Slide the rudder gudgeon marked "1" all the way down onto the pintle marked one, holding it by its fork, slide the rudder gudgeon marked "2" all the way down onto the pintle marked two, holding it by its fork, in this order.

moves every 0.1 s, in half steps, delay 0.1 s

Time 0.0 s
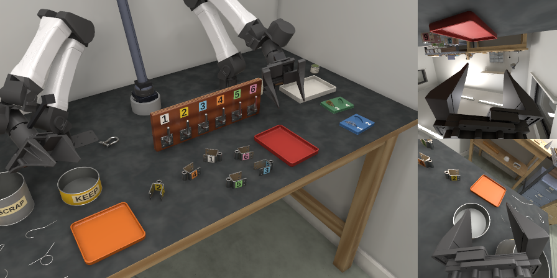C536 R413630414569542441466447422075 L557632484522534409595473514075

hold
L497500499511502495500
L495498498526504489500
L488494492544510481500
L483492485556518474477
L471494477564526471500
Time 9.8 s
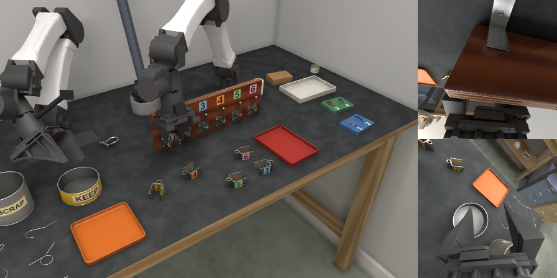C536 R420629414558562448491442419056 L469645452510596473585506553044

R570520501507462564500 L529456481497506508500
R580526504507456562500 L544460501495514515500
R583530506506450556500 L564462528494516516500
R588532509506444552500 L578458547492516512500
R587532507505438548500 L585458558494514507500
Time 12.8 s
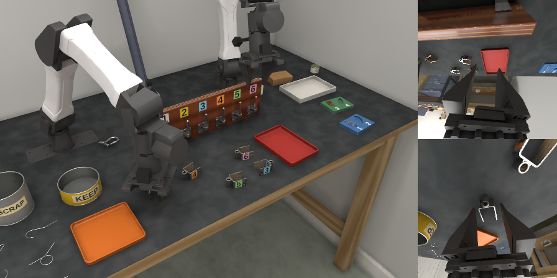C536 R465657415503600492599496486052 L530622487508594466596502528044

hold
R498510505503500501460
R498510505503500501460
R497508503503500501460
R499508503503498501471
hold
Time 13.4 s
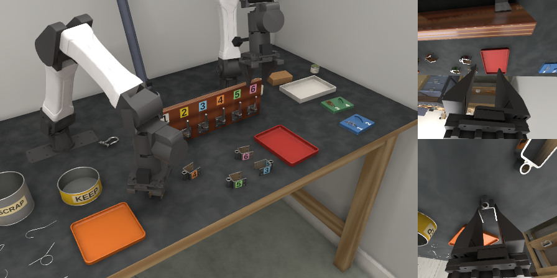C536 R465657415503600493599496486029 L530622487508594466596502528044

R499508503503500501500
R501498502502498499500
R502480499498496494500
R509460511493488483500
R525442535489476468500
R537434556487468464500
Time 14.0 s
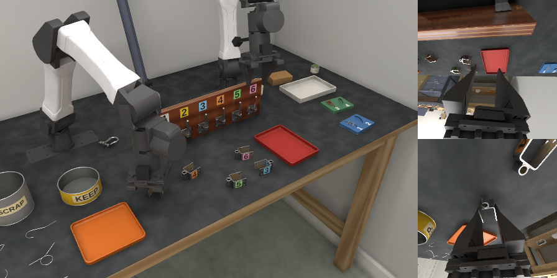C536 R466654417509599491599490491029 L530622487508594466596502528044

R544436573489466470500
R546442585494468481500
R544450585497472493500
R543454588499474503500
R547452587499476507500
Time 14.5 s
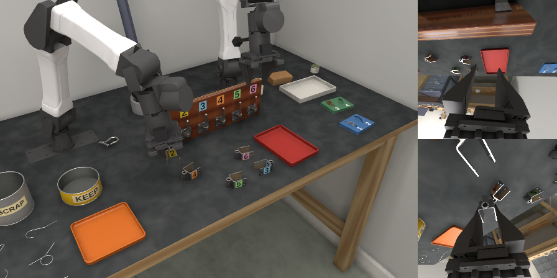C536 R476641435527596490595475517029 L530622487508594466596502528044

R547460587500476515500
R545472581501476523500
R536484570501480528500
R525490555499484529500
R514494538499490522500
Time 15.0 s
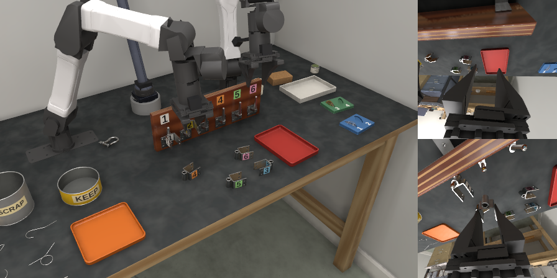C536 R486633454513599495593490535029 L530622487508594466596502528044

R508498518
R503500507500498504500
hold
hold
R489500515500500500500
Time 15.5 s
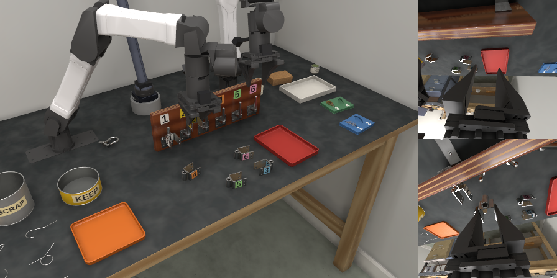C536 R487633458506600495592496539029 L530622487508594466596502528044

R479500533502500499500
R475498539
R483492531
R492490518501500493500
R499494509
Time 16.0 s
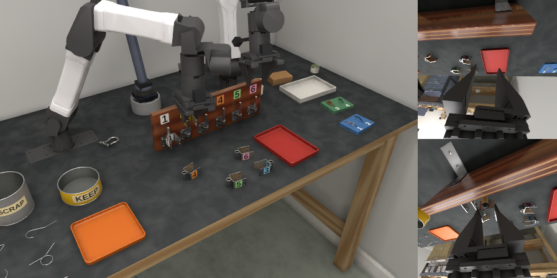C536 R483634464505600496592497539029 L530622487508594466596502528044

R502498506
R502500504
R500502504
R500504504
R500502504
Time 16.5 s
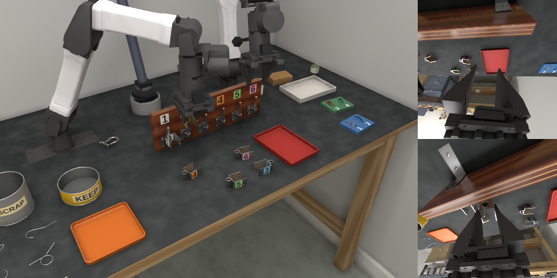C536 R484635464507600496592495539029 L530622487508594466596502528044

hold
hold
R498510501498502501500
R498524501
R498534501
R497538499
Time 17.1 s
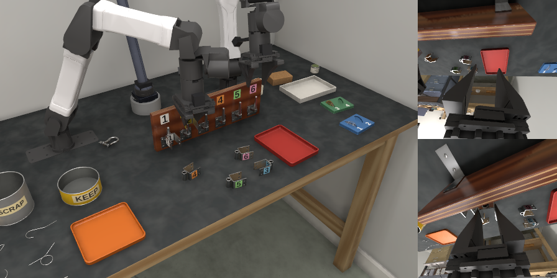C536 R484638464507600496592495539029 L530622487508594466596502528044

R497538499
R496536502
R496532502
R497530499499500503500
R497520499
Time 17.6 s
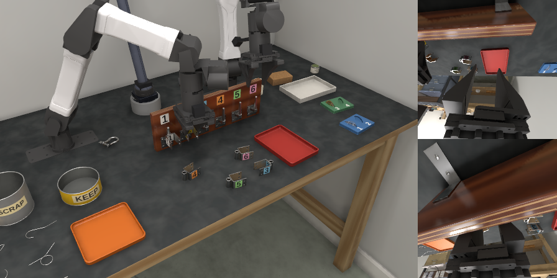C536 R484646465508600496592494539029 L530622487508594466596502528044

hold
hold
R497518499499500503515
hold
hold
hold
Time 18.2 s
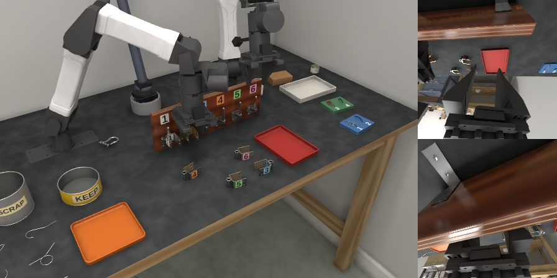C536 R484647465508600496592494539044 L530622487508594466596502528044

R500504496
R504486490500500500500
R510466483
R517454473
R514450462498496490500
R506452452501492476500
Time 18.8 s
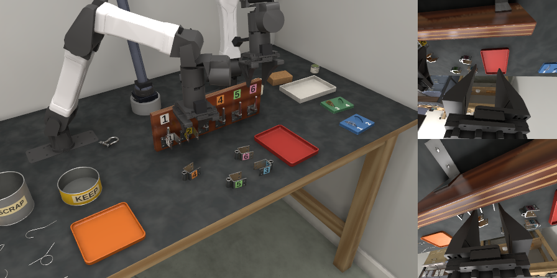C536 R486640461509600496592493539044 L530622487508594466596502528044

R492454440499488468500
R481454430498488468500
R475458430495488474500
R478470442496490480500
R485484463497492488500
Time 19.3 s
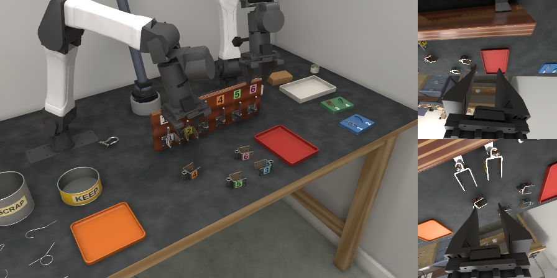C536 R483631445530595495585476547044 L530622487508594466596502528044

R492492482
R497494493498498496500
hold
hold
hold
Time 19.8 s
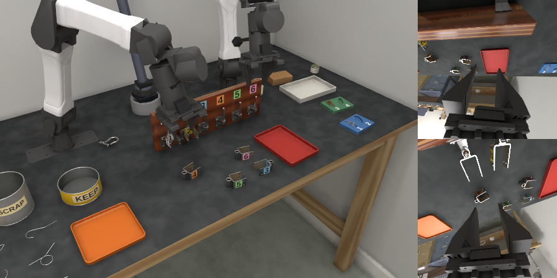C536 R481630442533594495583474549044 L530622487508594466596502528044

hold
hold
hold
hold
hold
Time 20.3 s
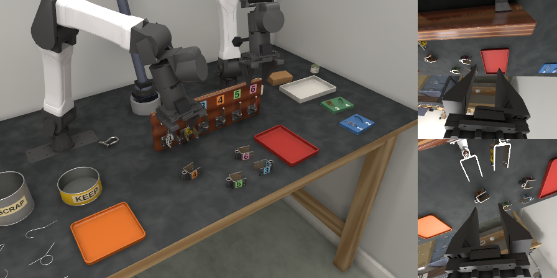C536 R481630442533594495583474549044 L530622487508594466596502528044

done
